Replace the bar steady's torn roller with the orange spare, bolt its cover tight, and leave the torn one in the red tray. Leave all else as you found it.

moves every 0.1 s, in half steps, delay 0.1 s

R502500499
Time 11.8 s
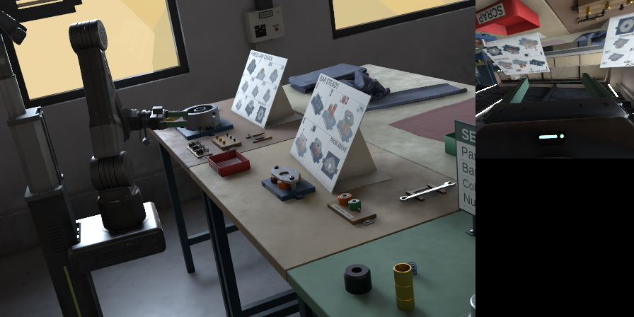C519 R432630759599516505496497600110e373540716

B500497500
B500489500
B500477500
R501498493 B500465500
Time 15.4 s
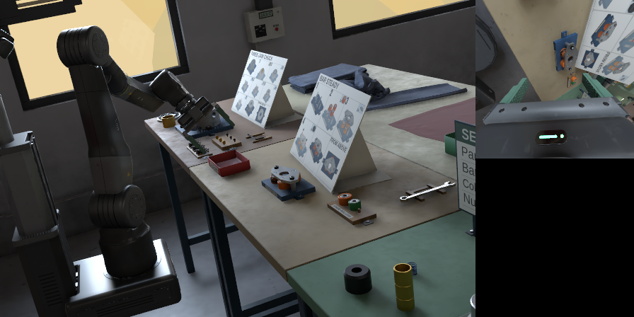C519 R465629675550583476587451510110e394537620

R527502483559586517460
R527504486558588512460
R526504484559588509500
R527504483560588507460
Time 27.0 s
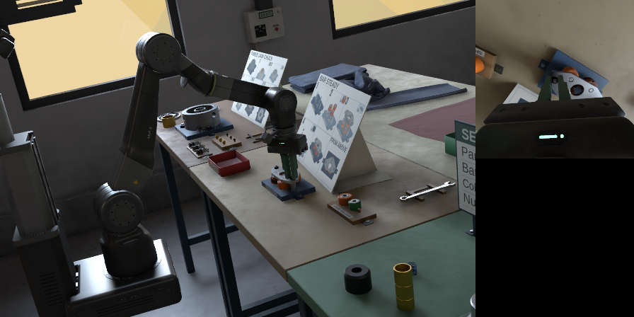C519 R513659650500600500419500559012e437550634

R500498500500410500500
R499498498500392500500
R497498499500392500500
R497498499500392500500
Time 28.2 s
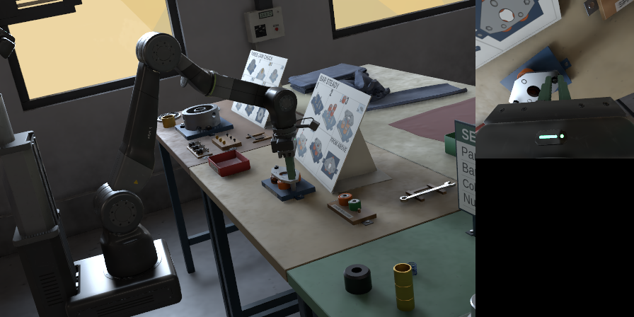C519 R513659650500600500503500400012e437550633

R496498497498392501500
R496498497498392501500
R496498497500392500500
R496498497500392500500
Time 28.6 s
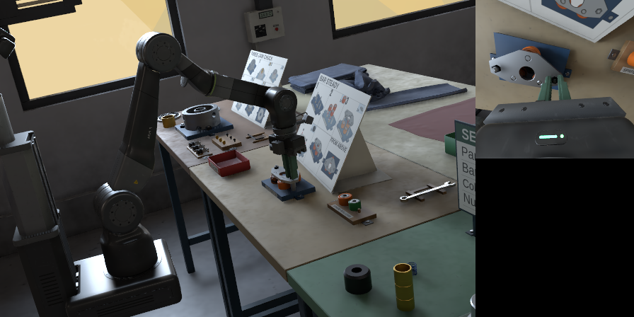C519 R513659650500600500567500426012e437550634

R498498496500392500500
R498498496498392501500
R498498496497392499500
R498498496499392498500
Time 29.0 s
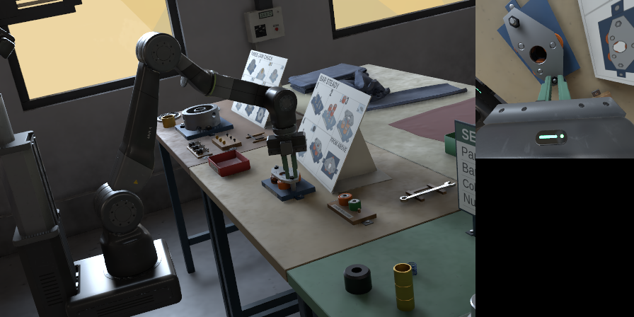C519 R513659650500600501600500497012e437550633

R498498496500392500500
R498498496500392500500
R498498496500392500500
R498498496500392500500
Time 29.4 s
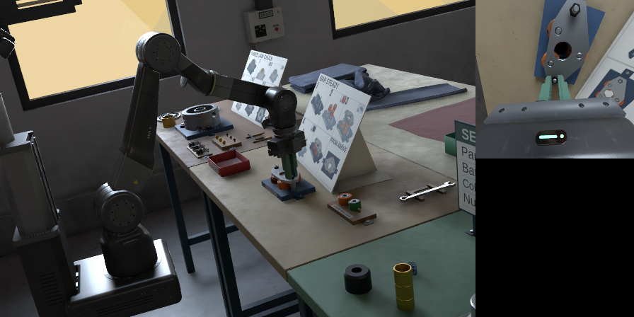C519 R513659650500600500571500570012e437550633

R501498497500398500510
R501498497499436498500
R501498497499476498500
hold
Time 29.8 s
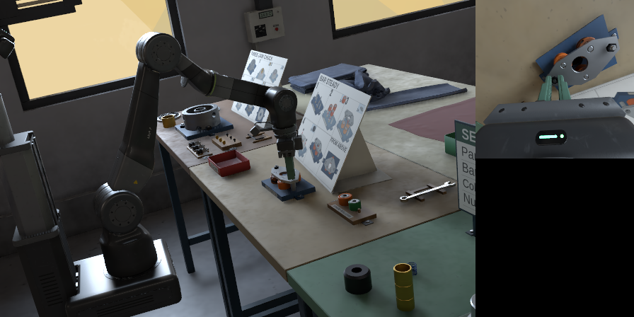C519 R513659650500600500512500599012e437550634

R497500499500508500500
R497500499500546500500
R497498499500586500500
R497498499500604500500
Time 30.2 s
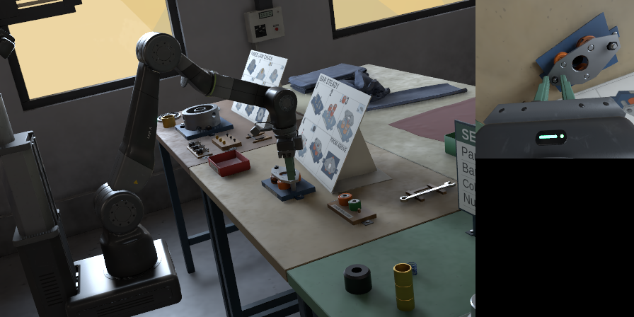C519 R513659650500600500523500597022e437550634

R497498499500608500500
R499498498500608500500
R499498498500608500500
R497500499500608500500
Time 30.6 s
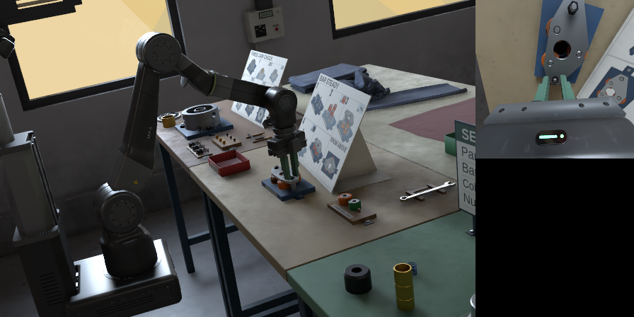C519 R513659650500600500590500543022e437550633

R497498499500608500500
R497498499500608500500
R500498500500608500500
R500500500500608500500
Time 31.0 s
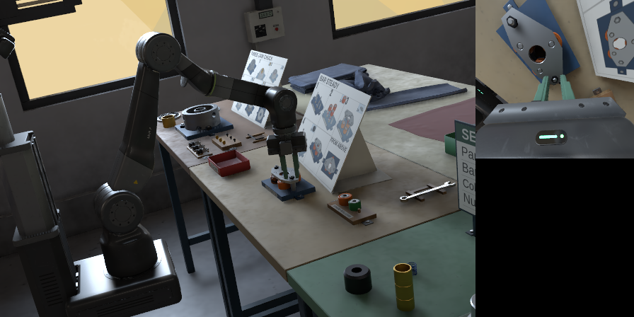C519 R513659650500600500597500474022e437550633

R497498499500608500500
R497498499500608500500
R497498499500608500500
R499500498500610500500
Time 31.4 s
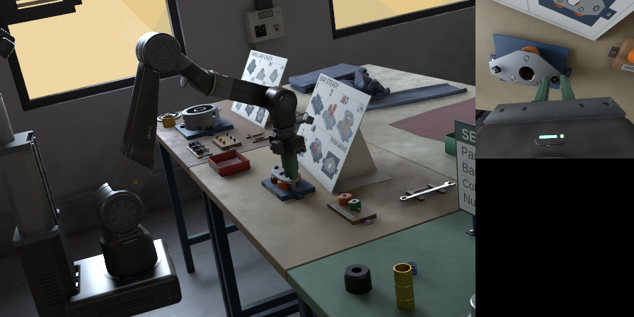C519 R513659650500600500549500413022e437550633

R497498499500608500500
R497498499500608500500
R497498499500608500500
R499500498500608500500
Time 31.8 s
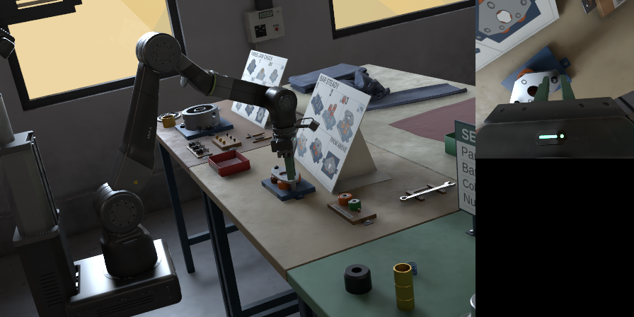C519 R513659650500600500470500405022e437550633

R499498498500608500500
R497498499500608500500
R497498499499608498500
R497500499499608498500
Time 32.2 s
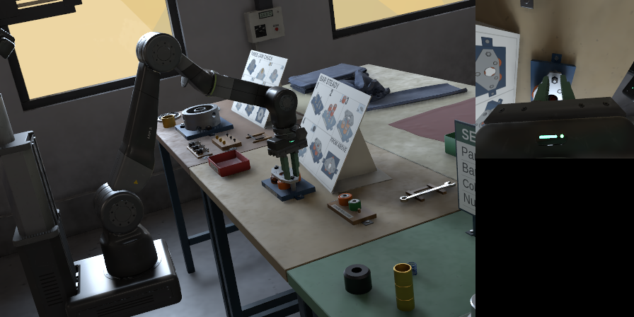C519 R513659650499600500411500455022e437550633

R498498501500608500500
R500498500502608499500
R499498498500602500500
R496498497500564500500
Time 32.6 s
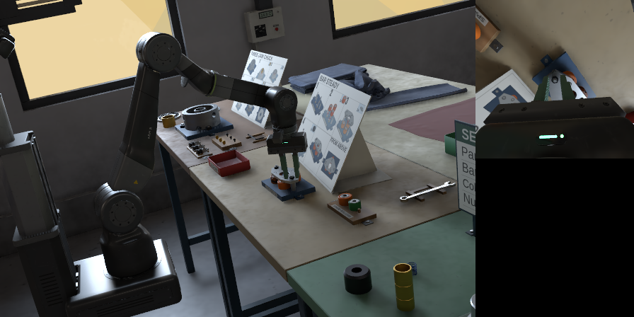C519 R513659650500600500406500533022e437550634

hold
hold
R498500501500500500478
hold
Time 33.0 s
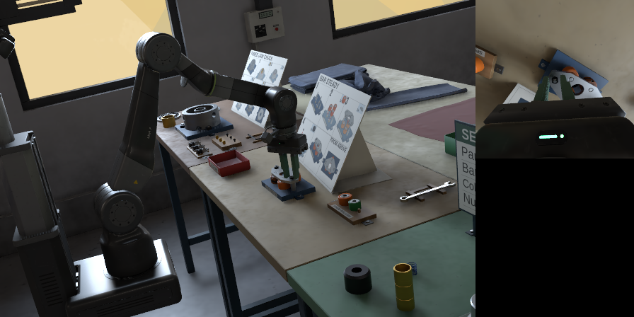C519 R513659650500600500419500558022e437550633

hold
R499498498
hold
hold
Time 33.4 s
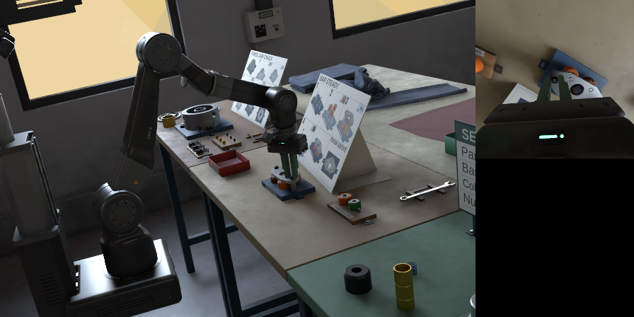C519 R513659650499600500419500559012e437550634

hold
hold
R499498498500456500500
R499498498500410500500
R499498498500392500500
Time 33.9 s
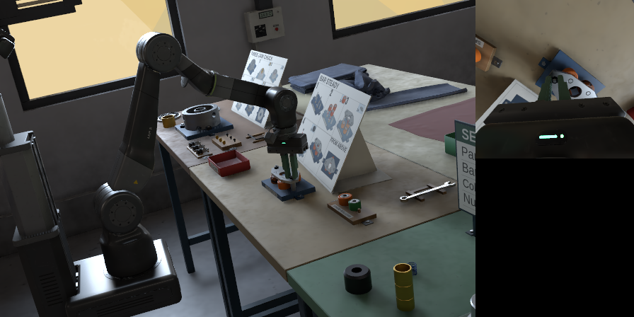C519 R513659650499600500405500530012e437550634

R499498498500392500500
R499498498500392500500
R499498498500392500500
R499498498500392500500
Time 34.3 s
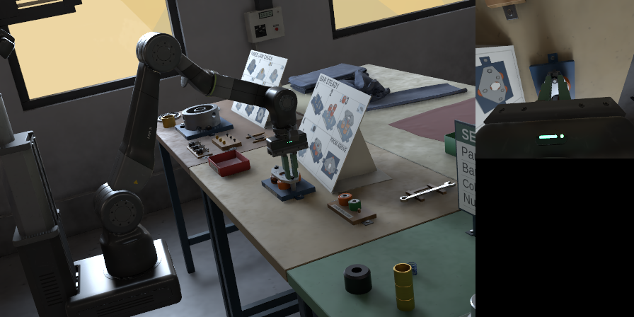C519 R513659650500600500408499461012e437550634

R499498498500392500500
R499498498500392500500
R499498498502392499500
R497498499500392500500
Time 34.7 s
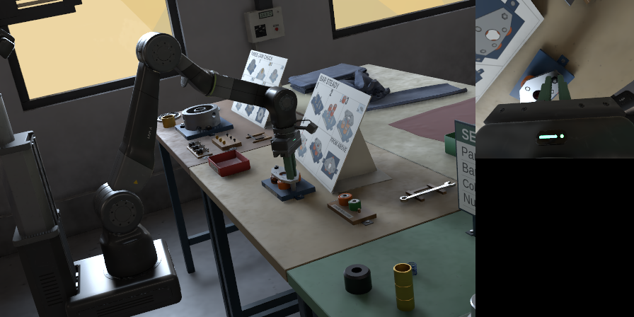C519 R513659650500600500464500407012e437550634

R497498499500392500500
R497498499500392500500
R499498498500392500500
R498498496500392500500
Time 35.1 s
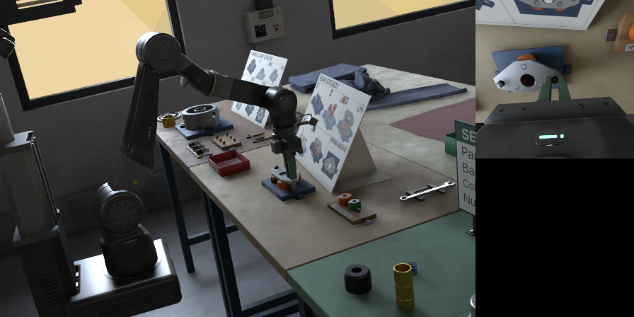C519 R513659650500600500551500414012e437550634

R498498496500392500500
R498498496500392500500
R498498496500392500500
R498498496499392498500
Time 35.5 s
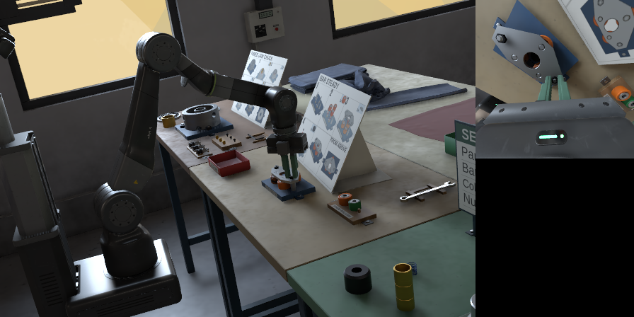C519 R513659650500600500597500477012e437550633

R498498496499392498500
R499498498500392500500
R499498498500392500500
R499498498500392500500
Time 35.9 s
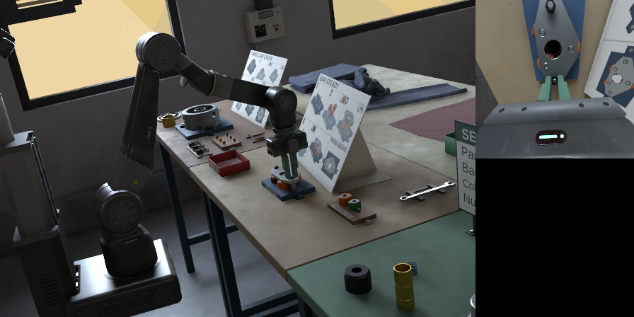C519 R513659650500600500589500546012e437550633

R499498498500392500500
R499498498499392498500
R499498498499398498510
R499498498500436500500
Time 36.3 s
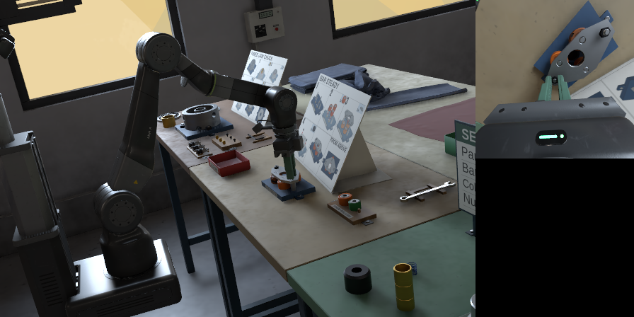C519 R513659650500600500529500596012e437550634

R499498498500476500500
hold
R497498499500508500500
R497498499500546500500
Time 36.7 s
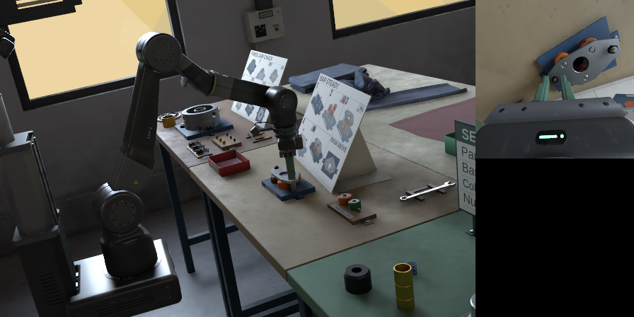C519 R513659650499600500512500599022e437550634

R497498499500586500500
R497498499500604500500
R497498499499608498500
R499500498499608498500
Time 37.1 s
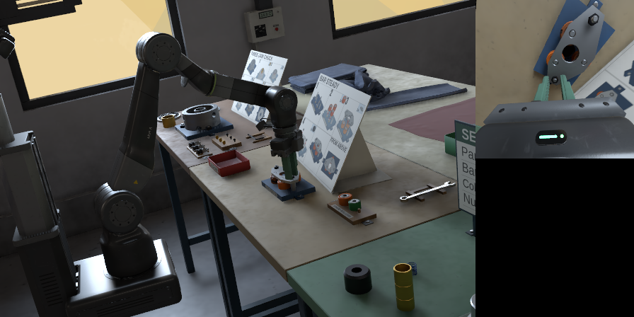C519 R513659650499600500566500575022e437550633

R499500498500608500500
R499498498502608499500
R497498499500608500500
R497498499500608500500
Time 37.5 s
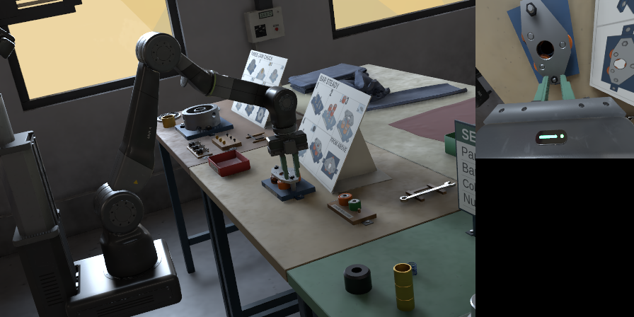C519 R513659650500600500600500494022e437549633

R500500500500608500500
R497498499500608500500
R497498499500608500500
R497498499500608500500
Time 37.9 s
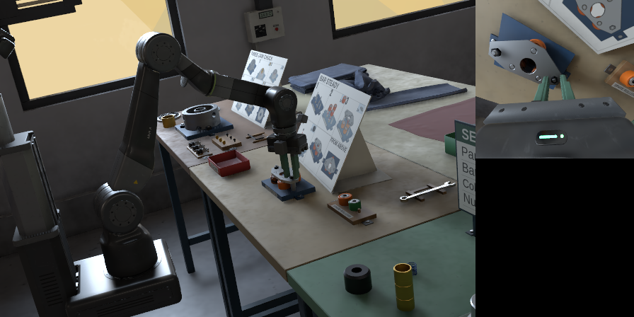C519 R513659650500600500572500431022e437550633

R499500498500608500500
R499498498500608500500
R497498499500608500500
R497498499500608500500
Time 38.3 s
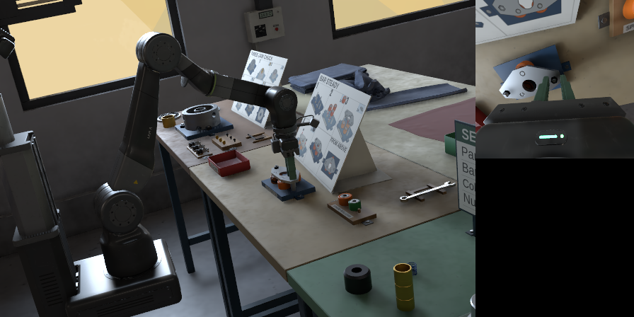C519 R513659650500600500490500400022e437550633

R497500499500608500500
R497500499499608498500
R497498499499608498500
R498498501502608499500
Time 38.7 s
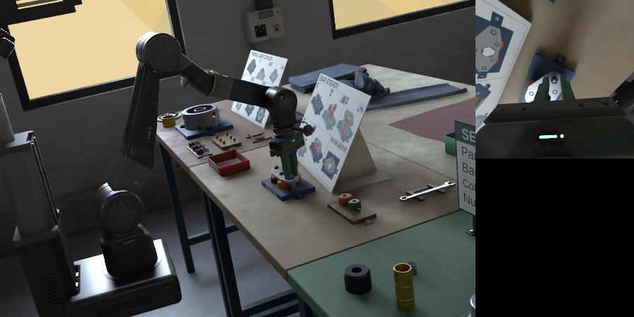C519 R513659650500600499421499438022e437550634

R500498500502608499500
R499498498500608500500
R497498499500610500500
R497498499500610500500
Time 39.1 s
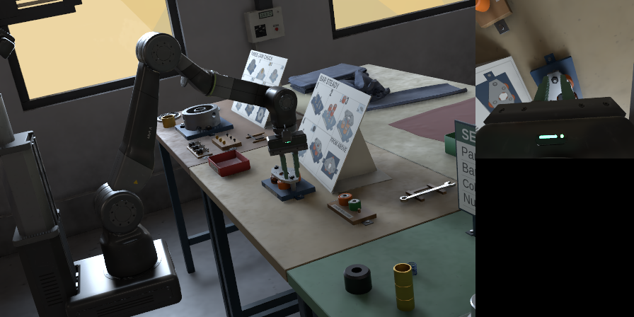C519 R513659650500600500401500514022e437550633

R497498499500600500500
R499498498500562500500
R499500498500524500500
hold
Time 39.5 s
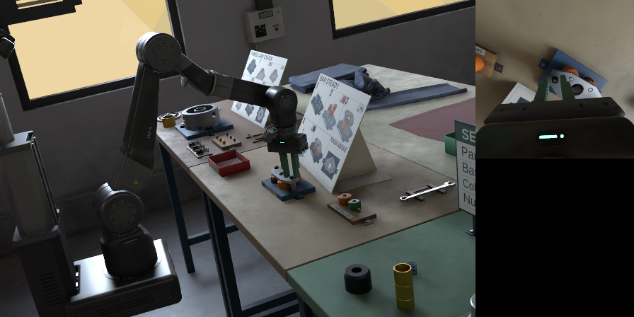C519 R513659650499600500419499559022e437550633

R497498499499500498478
hold
hold
hold
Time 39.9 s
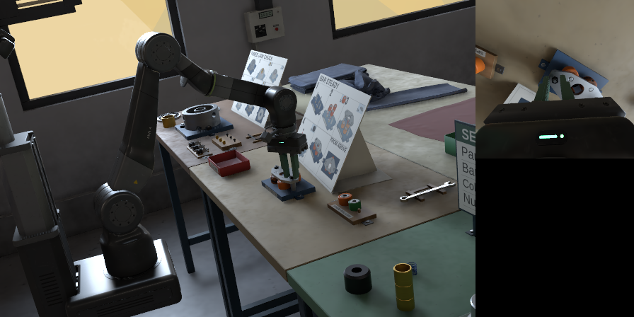C519 R513659650500600500419500559013e437549633

hold
hold
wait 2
R500500500500454500500
R500500500500410500500
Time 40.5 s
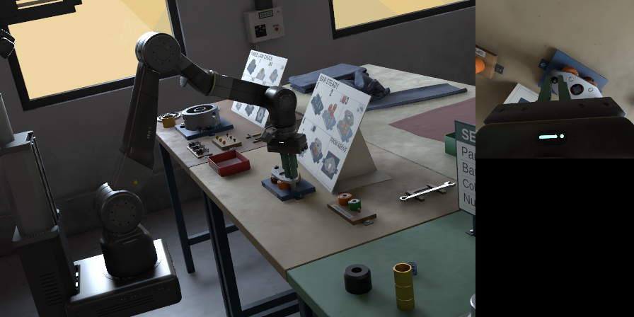C519 R513659650500600500417500556012e437549633

R500498500500392500500
R500498500500392500500
R497498499500392500500
R497498499500390500500
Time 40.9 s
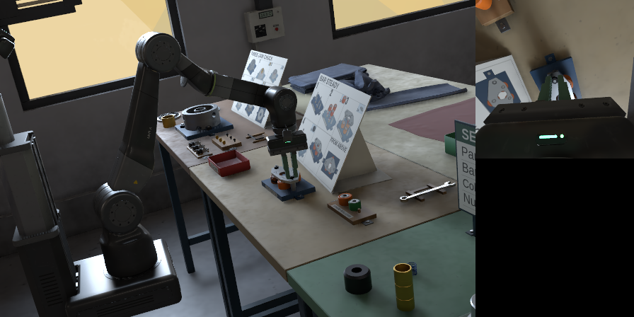C519 R513659650500600499402500481012e437550634

R497500499500392500500
R497500499501392502500
R497500499501392502500
R497500499500392500500
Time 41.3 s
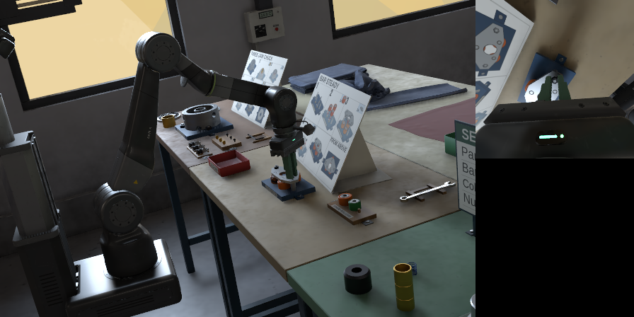C519 R513659650500600500455500411012e437549633

R497500499500392500500
R497498499500392500500
R496498497500392500500
R496498497498392501500
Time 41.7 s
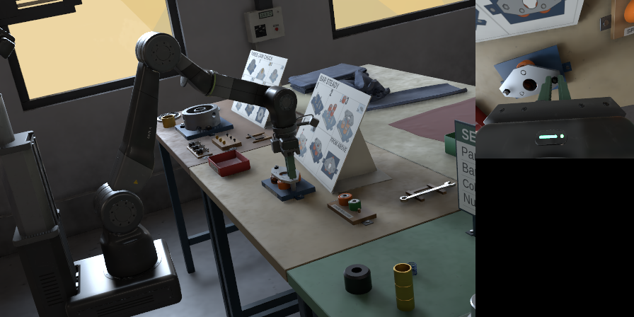C519 R513659650500600500523500403012e437549633

R496498497498392501500
R496498497500392500500
R496500497500392500500
R498500496500392500500
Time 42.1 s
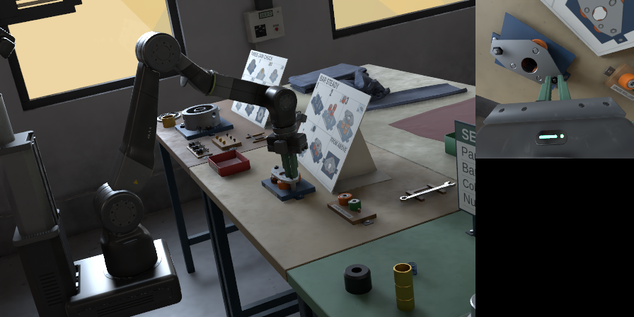C519 R513659650500600501586500449012e437549633

R498500496498392501500
R498500496497392499500
R498500496499392498500
R498498496500392500500
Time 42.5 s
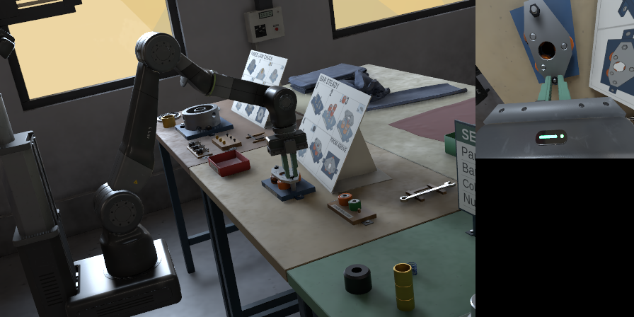C519 R513659650500600500596500527012e437549633

R498498496500392500500
R500498496500392500500
R500498496499392498500
R501498497499398498500
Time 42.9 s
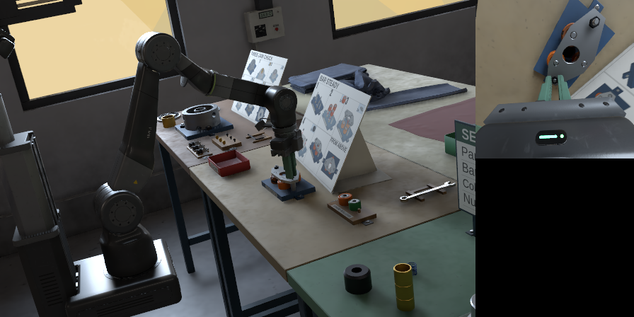C519 R513659650499600500547500588012e437549633

R501498497499436498500
R501500497500476500500
hold
hold
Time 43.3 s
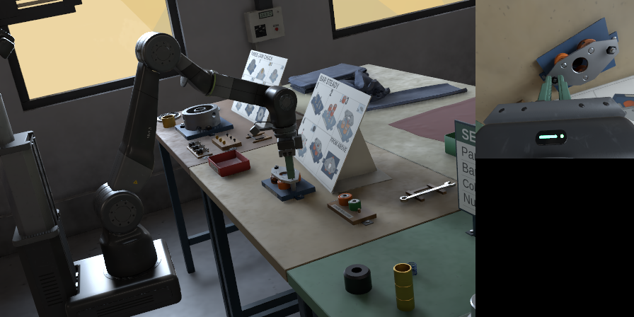C519 R513659650499600500510500600012e437550633

R501500497499502498510
hold
hold
hold
R497498499500508500500
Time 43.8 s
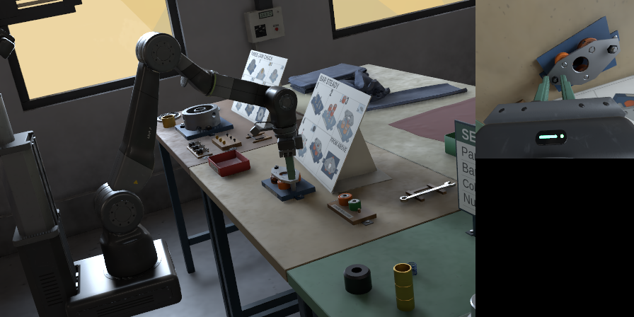C519 R513659650500600500510500599022e437550633

R497498499500544500500
R497498499500584500500
R497498499500606500500
R497498499500608500500
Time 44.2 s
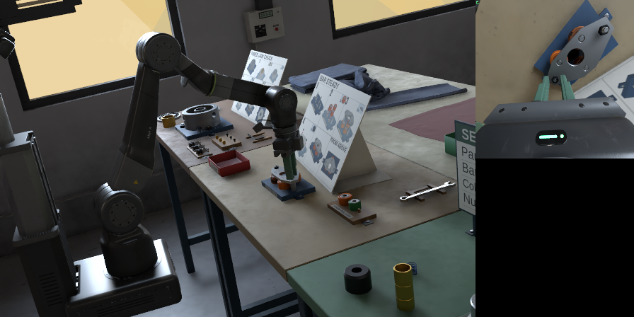C519 R513659650499600500550500587022e437550633

R499498498499608498500
R499498498499608498500
R498498501500608500500
R498498501500608500500
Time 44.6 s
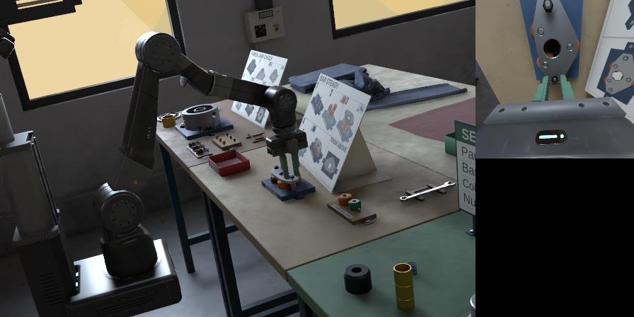C519 R513659650500600500597500524022e437549633

R499498498500608500500
R497498499502608499500
R497500499502608499500
R497500499500608500500
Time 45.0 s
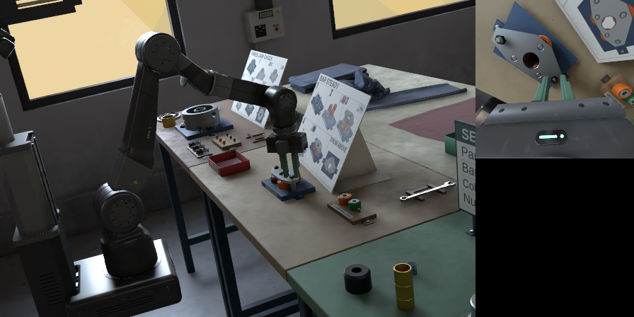C519 R513659650500600500585500447022e437549633

R499498498500608500500
R499498498500608500500
R497498499500608500500
R498498501500608500500
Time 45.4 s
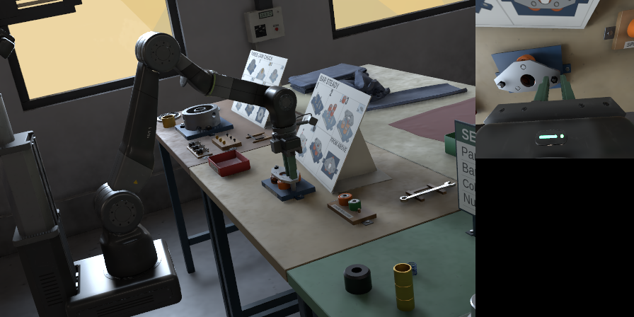C519 R513659650500600500510500401022e437549633

R497498499500608500500
R499500498500608500500
R499500498500608500500
R497498499500608500500
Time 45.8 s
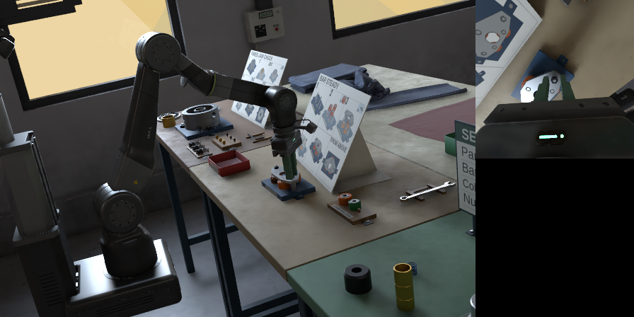C519 R513659650500600500443500418022e437550633

R497498499502610499500
R497498499502610499500
R497498499500608500500
R497498499500608500500
